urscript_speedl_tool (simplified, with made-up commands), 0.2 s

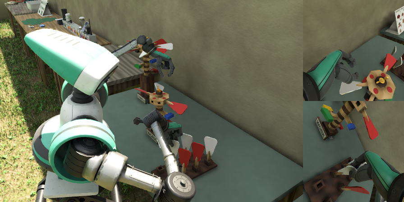R 77 739 946, 25 96 -8, 49 -6 87, 0, tips 15 37 124, 24 52 126, 6 52 125, -9 40 63, -21 39 57. L 62 549 1292, 9 91 -42, -98 0 -21, 23, tips 15 -27 124, 24 -66 125, 6 -66 125, -10 -40 66, -21 -39 60. Base. Camera 1629, -1 48 88, 100 3 0

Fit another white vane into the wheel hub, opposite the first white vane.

right: speedl(in_tool([-0.007, 0.002, -0.025, 0.00, 0.00, 0.00]), a=5)
right: rq_move(255)
right: set_thumb([0.000, 0.000, 0.000])
right: set_index([0.000, 0.000, 0.000])
right: set_middle([0.000, 0.000, 0.000])
right: set_ring([0.000, -0.002, -0.006])
right: set_little([0.000, 0.005, -0.011])
left: speedl(in_tool([0.000, 0.000, 0.000, 0.00, 0.00, 0.00]), a=5)
left: rq_move(192)
left: set_thumb([0.000, 0.000, 0.000])
left: set_index([0.000, 0.000, 0.000])
left: set_middle([0.000, 0.000, 0.000])
left: set_ring([0.000, 0.000, 0.000])
left: set_little([0.000, 0.000, 0.000])
set_base([0.000, 0.000, 0.00])
